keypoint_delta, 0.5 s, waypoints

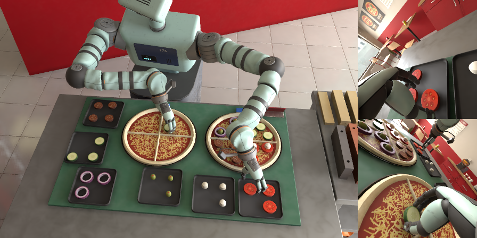R -46 1103 927, 0 100 0, 42 0 -91, 33, tips 13 16 105, 18 62 105, 4 62 106. L 244 1083 646, 0 100 0, -64 0 77, 58, tips 13 -4 105, 18 -75 106, 4 -75 105. Base. Camera 1140, 0 75 66, 100 1 0

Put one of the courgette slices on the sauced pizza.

R500499500498501504502501496t500498500i500502500m500503500 L499526499511500488490500514t500490500i500509500m500511500 B500500500
